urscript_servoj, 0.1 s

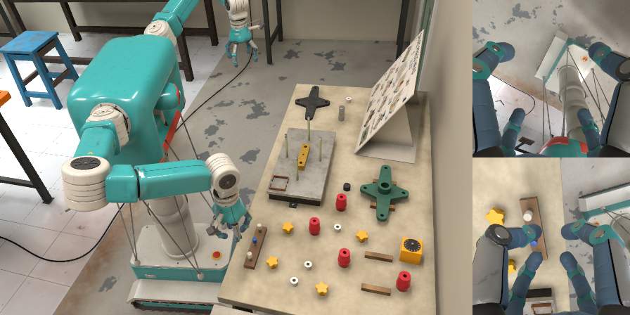R joints 95 96 -101 111 -78 73 92, 395 -448 124, -1 -1 -100, -47 88 0, 31, tips 0 -22 123, 23 0 123, 0 23 123, -23 0 123. L joints 99 91 -81 130 -69 86 39, 338 318 213, -1 0 -100, 95 -32 -1, 95, tips 0 54 123, 54 0 123, 0 -54 123, -54 0 123. Torso joints 395. Base. Camera 601 -1116 983, -18 73 -66, 98 13 -13
servoj([1.6520, 1.6688, -1.7653, 1.9454, -1.3628, 1.2723, 1.6123]) # right
rq_move(191) # right
set_thumb([0.000, -0.022, 0.123]) # right
set_index([0.023, 0.000, 0.123]) # right
set_middle([0.000, 0.023, 0.123]) # right
set_ring([-0.023, 0.000, 0.123]) # right
servoj([1.7347, 1.5967, -1.4222, 2.2649, -1.1991, 1.5040, 0.6879]) # left
rq_move(63) # left
set_thumb([0.000, 0.054, 0.123]) # left
set_index([0.054, 0.000, 0.123]) # left
set_middle([0.000, -0.054, 0.123]) # left
set_ring([-0.054, 0.000, 0.123]) # left
set_torso([0.395])
set_base([0.000, 0.000, 0.0000])

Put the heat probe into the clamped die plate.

servoj([1.6520, 1.6709, -1.7653, 1.9487, -1.3640, 1.2717, 1.6135]) # right
servoj([1.7340, 1.5963, -1.4227, 2.2638, -1.1999, 1.5041, 0.6867]) # left
rq_move(62) # left
set_thumb([0.000, 0.055, 0.123]) # left
set_base([0.001, -0.003, 0.0743])
